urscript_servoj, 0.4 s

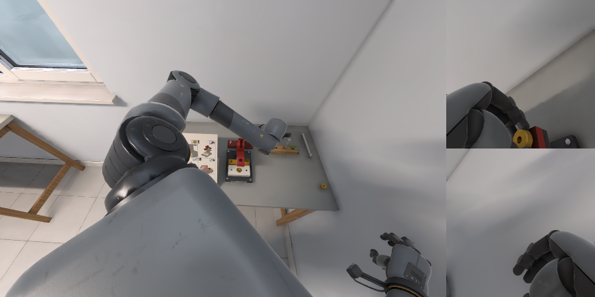R joints -23 48 -26 128 -33 -39 72, 469 -237 1004, 48 0 -88, 88 0 48, 36, tips 17 20 123, 26 73 125, 6 73 124, -13 40 66. L joints 50 64 -83 108 42 -93 126, 510 324 927, -18 8 -98, -42 -91 0, 19, tips 16 -29 123, 25 -65 124, 6 -65 123, -13 -40 63. Torso joints 792. Base. Head 50 55. Camera 97 55 1536, 37 44 -82, 77 -64 0
servoj([-0.4026, 0.8457, -0.4590, 2.2412, -0.5730, -0.6890, 1.2538]) # right
rq_move(159) # right
set_thumb([0.017, 0.020, 0.123]) # right
set_index([0.026, 0.073, 0.125]) # right
set_middle([0.006, 0.073, 0.124]) # right
set_ring([-0.013, 0.040, 0.066]) # right
servoj([0.8791, 1.1219, -1.4456, 1.8794, 0.7376, -1.6193, 2.2048]) # left
rq_move(205) # left
set_thumb([0.016, -0.029, 0.123]) # left
set_index([0.025, -0.065, 0.124]) # left
set_middle([0.006, -0.065, 0.123]) # left
set_ring([-0.013, -0.040, 0.063]) # left
set_torso([0.792])
set_base([0.000, 0.000, 0.0000])
set_head([0.8773, 0.9593])

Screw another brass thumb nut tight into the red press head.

servoj([-0.4012, 0.8469, -0.4595, 2.2433, -0.5709, -0.6919, 1.2524]) # right
set_thumb([0.017, 0.021, 0.123]) # right
servoj([0.8545, 1.3584, -1.5926, 2.0457, 0.3393, -1.1283, 1.7555]) # left
rq_move(244) # left
set_thumb([0.019, -0.049, 0.116]) # left
set_index([0.024, -0.056, 0.121]) # left
set_middle([0.006, -0.056, 0.120]) # left
set_ring([-0.013, -0.040, 0.059]) # left
set_base([0.000, 0.000, 0.0001])
